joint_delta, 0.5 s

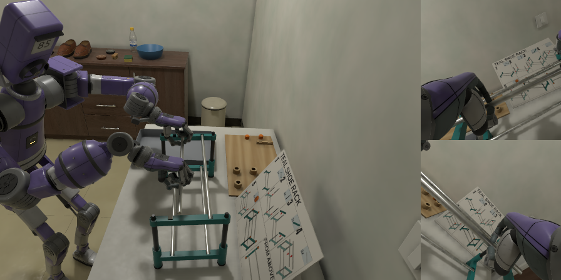R joints 105 20 -59 78 33 -61 24, 736 -42 231, 43 -5 -90, 83 41 38, 1, tips 17 34 106, 19 56 108, 7 44 65, -10 41 57. L joints 110 43 -73 112 26 -89 89, 634 163 230, 42 -2 -91, -83 -41 -38, 0, tips 18 -34 106, 19 -56 107, 7 -44 65, -10 -41 58. Torso joints 365. Base. Camera 1036 -598 830, -30 77 -56, 92 39 4

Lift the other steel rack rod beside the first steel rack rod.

R478554491586508488523499t500504498i501495497m500501498r499501499 L485492492562480435545499t501496498i501504498m500499498r500499498 B500500500
